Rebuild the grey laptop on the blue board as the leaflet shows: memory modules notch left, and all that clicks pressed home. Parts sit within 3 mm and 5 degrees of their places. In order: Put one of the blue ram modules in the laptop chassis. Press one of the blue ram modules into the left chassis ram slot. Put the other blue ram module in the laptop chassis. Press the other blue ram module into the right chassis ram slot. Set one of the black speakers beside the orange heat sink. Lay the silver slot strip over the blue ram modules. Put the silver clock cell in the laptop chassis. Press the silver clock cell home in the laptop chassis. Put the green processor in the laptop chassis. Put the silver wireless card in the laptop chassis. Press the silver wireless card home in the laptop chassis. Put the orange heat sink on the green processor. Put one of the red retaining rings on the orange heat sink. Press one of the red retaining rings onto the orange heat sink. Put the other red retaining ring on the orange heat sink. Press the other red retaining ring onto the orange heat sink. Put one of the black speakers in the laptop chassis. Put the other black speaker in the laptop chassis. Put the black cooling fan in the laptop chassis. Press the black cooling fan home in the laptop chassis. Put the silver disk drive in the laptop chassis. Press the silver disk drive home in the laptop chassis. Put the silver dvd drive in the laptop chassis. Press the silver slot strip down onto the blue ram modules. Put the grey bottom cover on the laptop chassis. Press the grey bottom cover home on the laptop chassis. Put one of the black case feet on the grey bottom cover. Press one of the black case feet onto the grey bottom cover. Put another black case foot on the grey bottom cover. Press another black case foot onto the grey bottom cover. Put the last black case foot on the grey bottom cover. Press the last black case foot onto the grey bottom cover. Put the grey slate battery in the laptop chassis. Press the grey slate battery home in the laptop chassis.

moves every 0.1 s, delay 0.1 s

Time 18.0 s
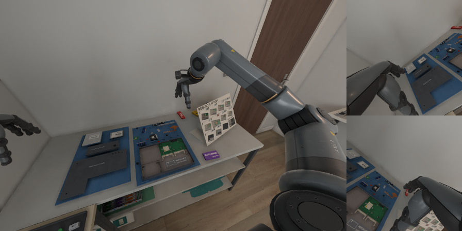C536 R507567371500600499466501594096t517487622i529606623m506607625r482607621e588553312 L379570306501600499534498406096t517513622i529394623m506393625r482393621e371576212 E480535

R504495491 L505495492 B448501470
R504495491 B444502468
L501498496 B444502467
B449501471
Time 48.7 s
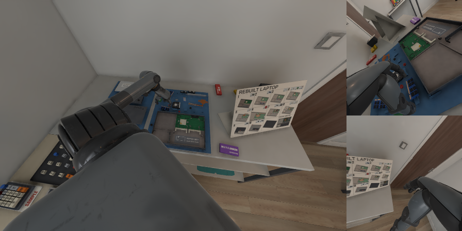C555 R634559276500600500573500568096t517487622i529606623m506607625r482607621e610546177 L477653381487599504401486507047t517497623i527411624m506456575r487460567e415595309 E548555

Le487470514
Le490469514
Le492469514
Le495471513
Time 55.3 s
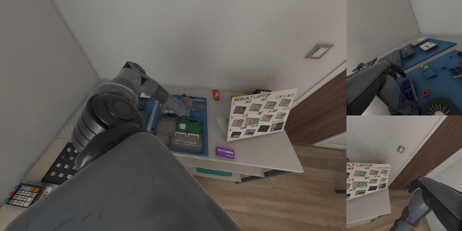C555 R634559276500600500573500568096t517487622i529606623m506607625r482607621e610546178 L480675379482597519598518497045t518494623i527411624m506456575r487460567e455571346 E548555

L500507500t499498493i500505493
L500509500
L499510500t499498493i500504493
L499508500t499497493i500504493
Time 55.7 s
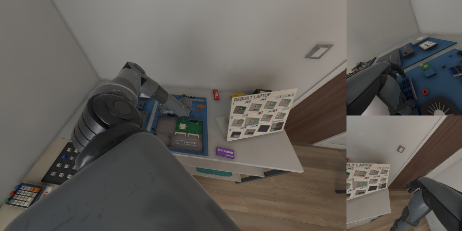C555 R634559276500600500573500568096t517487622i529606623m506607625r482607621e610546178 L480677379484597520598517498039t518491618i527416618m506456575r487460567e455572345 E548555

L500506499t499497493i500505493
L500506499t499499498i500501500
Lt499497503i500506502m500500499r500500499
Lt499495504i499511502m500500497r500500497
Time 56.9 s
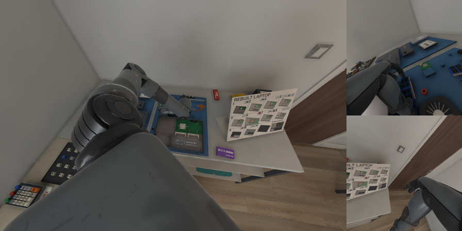C555 R634559276500600500573500568096t517487622i529606623m506607625r482607621e610546178 L479677379484597520599517498036t518489614i527418615m506456569r487460560e455572345 E548555

L500483500
L500483499500500501500m500500497r500499498
L500486499
L500492500
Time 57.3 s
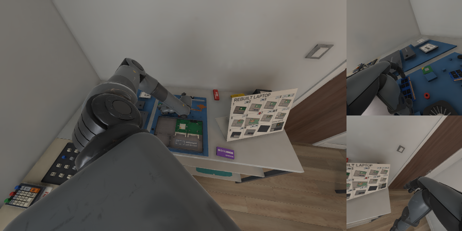C555 R634559276500600500573500568096t517487622i529606623m506607625r482607621e610546177 L479671379482597519598518497036t517489614i527418615m506456566r487460558e454568346 E548555

Lm500499498r500498499
hold
hold
L500493498
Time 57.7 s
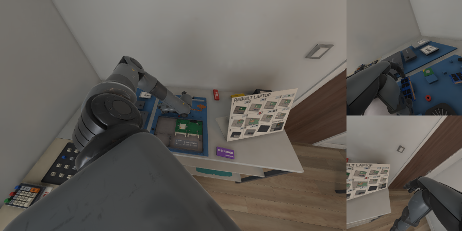C555 R634559276500600500573500568096t517487622i529606623m506607625r482607621e610546177 L479669378482596519598519497036t517489614i527418615m506455563r486457556e453567346 E548555

L502485495
L507482483500499498500
L513483470500499496500t502490499
L516483463499499496500
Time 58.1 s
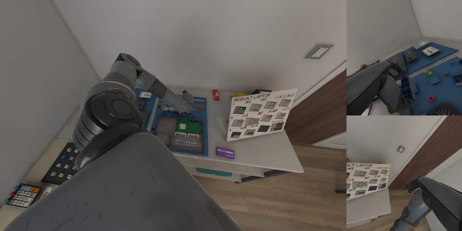C555 R634559276500600500573500568096t517487622i529606623m506607625r482607621e610546177 L481664375483597519598517498036t517489614i527418615m506455563r486457556e451564347 E548555

L518482459499499496500
L519482458499499496500
L518482459499499496500
L518482458499499496500
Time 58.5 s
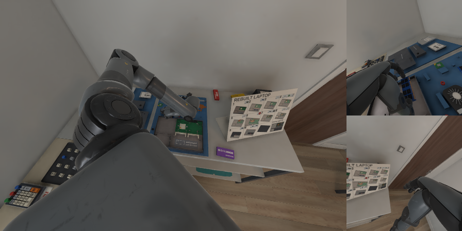C555 R634559276500600500573500568096t517487622i529606623m506607625r482607621e610546177 L489656358490598519599511499037t517489614i527418615m506455563r486457556e449560347 E548555

L518483458499499496500
L518483458499499495500
L518483459499499495500e512500502
L517483462499499496500
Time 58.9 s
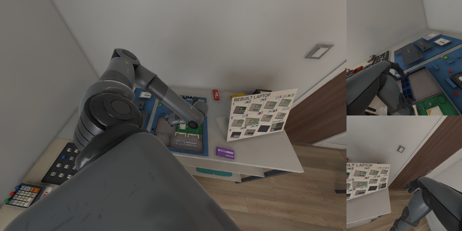C555 R634559276500600500573500568096t517487622i529606623m506607625r482607621e610546177 L497648339496598518600504500037t517489614i527418615m506455563r486457556e451560347 E548555

L515485466499499497500
L511489475499499498500e513499502
L507494484499500499500e513493503
L503497492499500499500e507493502
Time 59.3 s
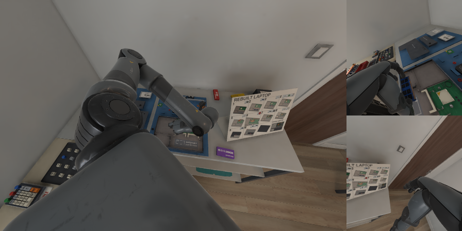C555 R634559276500600500573500568096t517487622i529606623m506607625r482607621e610546178 L504642325501598517600499501037t517489614i527418615m506455563r486457556e457560348 E548555

L501499498
hold
hold
Lt503490498
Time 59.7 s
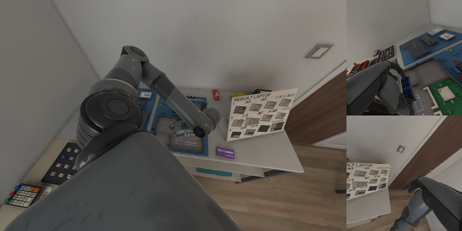C555 R634559276500600500573500568096t517487622i529606623m506607625r482607621e610546177 L505641322502599516600498501037t517489614i527418615m506455563r486457556e459559349 E548555

R500504500e500504500 L500504500e500504500
R500511500e500510500 L500511500e500511500
R500518500e500518500 L500518500e500518500
R500522500e500522499 L500523500e500522500
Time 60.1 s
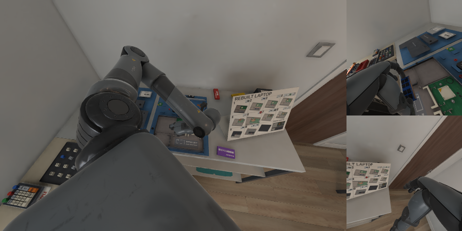C555 R634559276500600500573500568096t517487622i529606623m506607625r482607621e610545178 L505641322502599516600498501037t519490614i527418615m506455563r486457556e459558349 E548555

R500527500e500523498 L500527500e501524500
R500526500e500522498 L500525500e500523500
R500522500e500521500 L500521500e499521500
R500519500e500520500 L500519500e499519500
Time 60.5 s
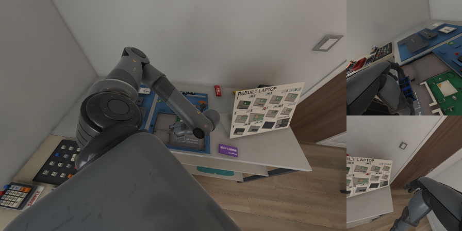C555 R634561276500600500573500568096t517487622i529606623m506607625r482607621e609545177 L505643322502599516600498501037t519490614i527418615m506455563r486457556e459559348 E548555

R499517499e500518500 L500517500e500517500
R499515500e500516500 L500515500e500516500
R500516500e500517500 L500517500e500517500
R500516500e500517500 L500516500e500517500
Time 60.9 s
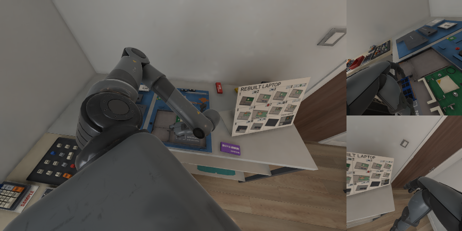C555 R634561276500600500573500568096t517487622i529606623m506607625r482607621e610546177 L505643322502599516600498501037t519490614i527418615m506455563r486457556e459559348 E548555

R500517500e500518500 L499517500t500489499i499510498e500517500
R500516500e500518501 L500516500e499517500
R500511500e500515501 L500511500e499514500
R500504500e500508501 Le499507501
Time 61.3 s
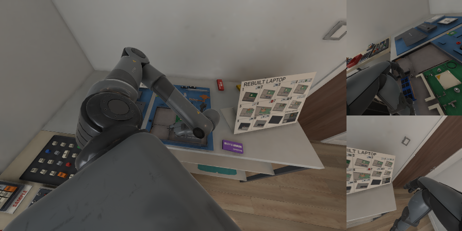C555 R634561276500600500573500568096t517487622i529606623m506607625r482607621e610546177 L505643322502599516600498501037t518489614i527418615m506455563r486457556e459559348 E548555

hold
hold
hold
hold
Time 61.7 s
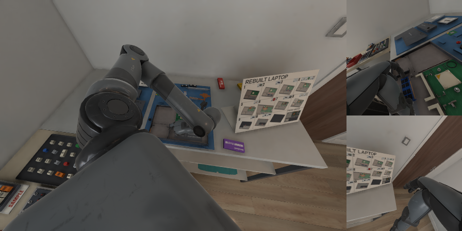C555 R634558276500600500573500568096t517487622i529606623m506607625r482607621e610545178 L505640323502599516600498501037t518489614i527418615m506455563r486457556e459558349 E548555

L500502500
R500501500 L500504500
hold
hold
L500500499501500500500
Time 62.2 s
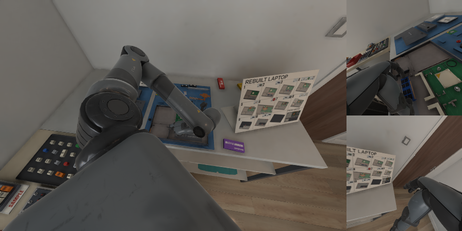C555 R634558276500600500573500568096t517487622i529606623m506607625r482607621e610545177 L505641322502599516600498501037t518489614i527418615m506455563r486457556e459558349 E548555

hold
L500500500
hold
L500503501
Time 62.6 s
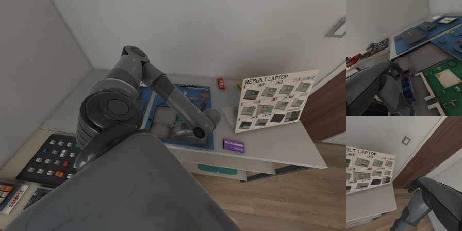C555 R634558276500600500573500568096t517487622i529606623m506607625r482607621e610545178 L505641322502598517600498501037t518489614i527418615m506455563r486457556e459559349 E548555

L500507501500500499500
L500508501
L500507500
L500507499
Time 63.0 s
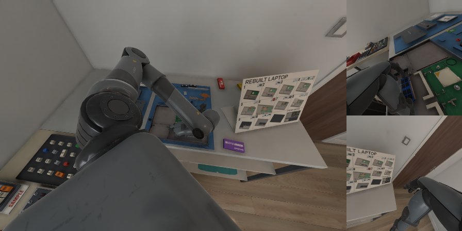C555 R634558276500600500573500568096t517487622i529606623m506607625r482607621e610545177 L505644323503598517600497501037t518489614i527418615m506455563r486457556e459560349 E548555

L501506500
L501504500
L500502500t501492499i499508499
L500501500t501498500i500503500
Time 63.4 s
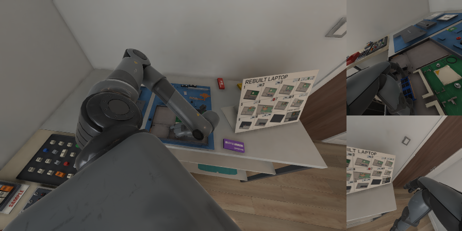C555 R634558276500600500573500568096t517487622i529606623m506607625r482607621e610545178 L506645323503598518600497501037t518489614i527418614m506455563r486457556e460561349 E548555

L501499500t500501501i500500501
R500500500 L501498500t500502502i500499502
L501496500t499502503i500497503
L500495500t499504506i500494508m500501503r500501503
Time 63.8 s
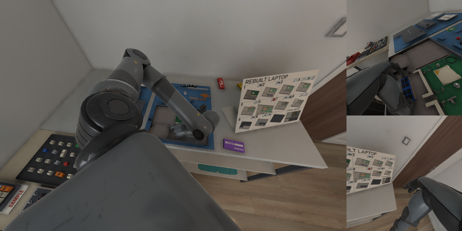C555 R634558276500600500573500568096t517487622i529606623m506607625r482607621e610545177 L506645323503598517600497501038t518491616i527417616m506455563r486457556e460561348 E548555

L500496500t499507507i500495508m500502507r500502506
L500498500i500495506m500501508r500502507
L500499500t500504503i500497503m500501507r500502506
Li500497501m500500505r500501505
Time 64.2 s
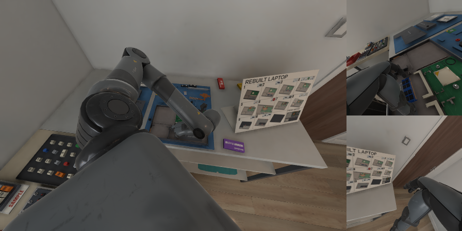C555 R634558276500600500573500568096t517487622i529606623m506607625r482607621e610545178 L506643323503598517600497501047t517498623i527411624m506457570r487459562e460560349 E548555

Li500497501m500500504
Li500498500
hold
L499500499499499500500t500498499
L498497495495496501500t500493493i499506493
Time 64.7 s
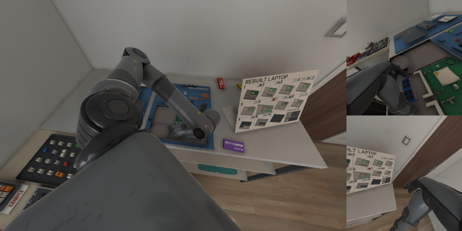C555 R634558276500600500573500568096t517487622i529606623m506607625r482607621e610545177 L506643323503598517600497501049t517498624i528409625m506457575r487460566e460560349 E548555

L498494491491494503500t500487485i499511488
L498498489489493504500t500489485i499512484
L498505490490494504500t500491490i499510489
L499505494494496502500t500491496i499510495
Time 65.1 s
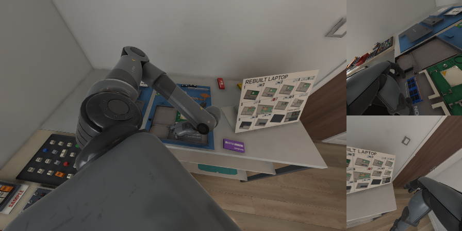C555 R634558276500600500573500568096t517487622i529606623m506607625r482607621e610545177 L505642319498600506600501509031t517486611i527420614m506457575r487460566e459559349 E548555

Lt500489499i499511499
Lt500489500i499512500
Lt500500499i500501499
Lt500505500i500501500
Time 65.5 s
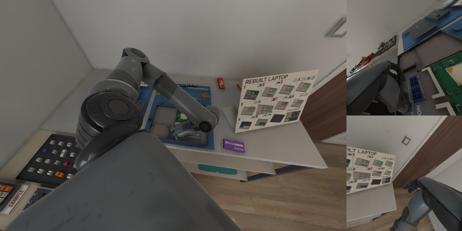C555 R634558276500600500573500568096t517487622i529606623m506607625r482607621e610545177 L505643317496600501599504513014t517475608i526433609m506457575r487460566e459560348 E548555

Lt500501500i500503500
Lt500499500
Lt501496500
Lt500495500i500501500
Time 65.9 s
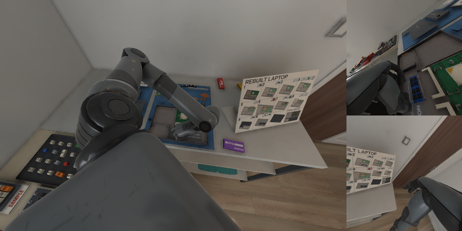C555 R634558276500600500573500568096t517487622i529606623m506607625r482607621e610545177 L505643317496600501599504513013t517476608i526436609m506457575r487460566e459560348 E548555

L500502500
L500507500t500498500
L499512500t501499499i500503499m500500499
L499512500t500499500i500499500m500499500
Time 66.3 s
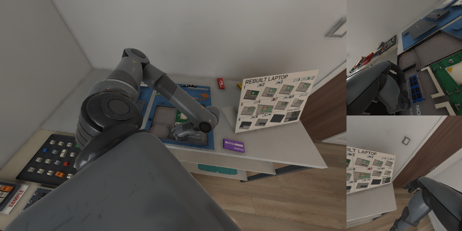C555 R634558276500600500573500568096t517487622i529606623m506607625r482607621e610545177 L505644317496600501599504513008t517471608i525437609m506457575r487460566e460561348 E548555

L500509500t500499499i500502499
Lt499499500i500499500m500500501
L499504500499500501500
Lt499500502i500498501
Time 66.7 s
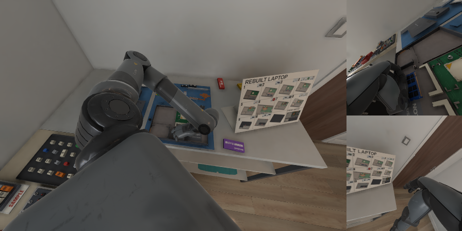C555 R634558276500600500573500568096t517487622i529606623m506607625r482607621e610545178 L505648317496600501599503513007t518470606i525438608m506456575r487460566e460563348 E548555

hold
Lt499501503
hold
Lt499502503i500498501
L499504504
L500503508t499503503i500499501
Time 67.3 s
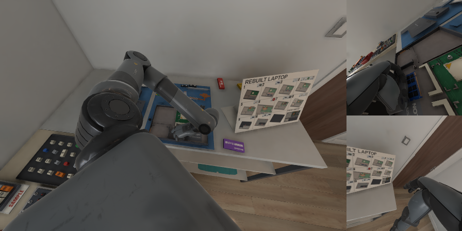C555 R634558276500600500573500568096t517487622i529606623m506607625r482607621e610545178 L505647318496600500599504513006t517469606i525437608m506456575r487460566e460563348 E548555

L501503511500500500500
L501503512t501504503i500500501
L501503512
L501503510t502504503
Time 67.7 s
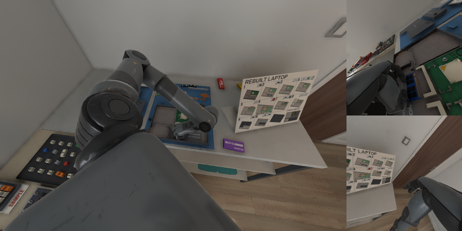C555 R634558276500600500573500568096t517487622i529606623m506607625r482607621e610545178 L505647321496600500599504512006t516469607i525437609m506456575r487460566e460562349 E548555

L500503506t502505503
L500502503t502505504
L500500501
L500497499t502505503
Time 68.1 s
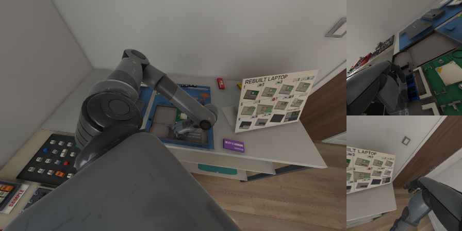C555 R634558276500600500573500568096t517487622i529606623m506607625r482607621e610545178 L505647323496600500599504512007t516469607i525437609m506456575r487460566e459561349 E548555

L500494499
L500493499i500500499
Lt500499499
Lt499497498
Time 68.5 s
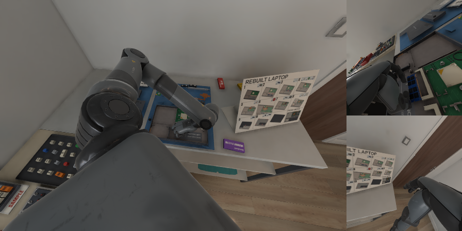C555 R634558276500600500573500568096t517487622i529606623m506607625r482607621e610545177 L505645322496600500599504512011t518474610i525437610m506456575r487460566e459560348 E548555

hold
Lt499498498
L500497500
L500489501500499500500t500499499
